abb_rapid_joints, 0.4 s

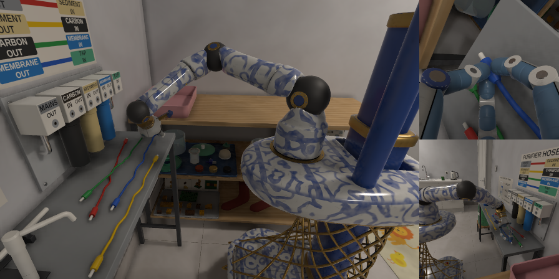R joints 42 74 59 92 69 -93 136, 580 -229 818, 7 -76 -65, -5 65 -76, 6, tips 0 -7 144, 12 4 145, -12 4 146. Torso joints 496. Base. Camera 297 602 1226, 5 -89 -46, -100 -6 1
MoveAbsJ [42.5,73.5,59.4,92.5,69.1,-93.3,135.7], vmax, fine, tool0;
g_MoveTo 6.0;
Set_thumb [0.0,-7.4,144.1];
Set_index [12.1,3.5,145.4];
Set_middle [-12.5,4.1,145.5];
Set_torso [495.7];
Set_base [0.0,0.0,0.0];

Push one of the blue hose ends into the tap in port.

MoveAbsJ [42.4,73.4,59.4,92.4,69.2,-93.4,135.6], vmax, fine, tool0;
g_MoveTo 0.0;
Set_thumb [0.0,-1.6,141.4];
Set_index [-5.9,-2.5,135.4];
Set_middle [5.5,-1.9,135.5];
